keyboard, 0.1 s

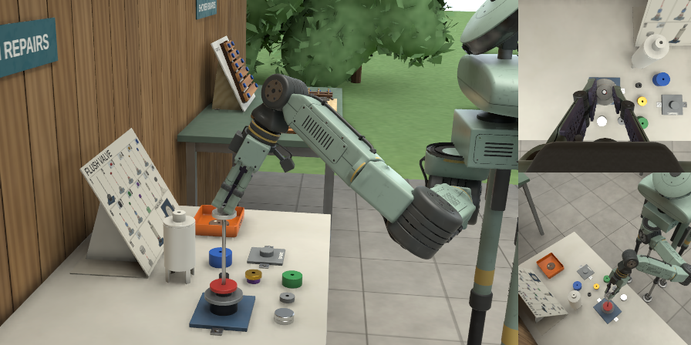R -57 433 1244, -45 89 5, 12 0 99, 26. Base. Camera 691, 1 29 96, 100 -2 0

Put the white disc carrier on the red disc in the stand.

> f3 x10
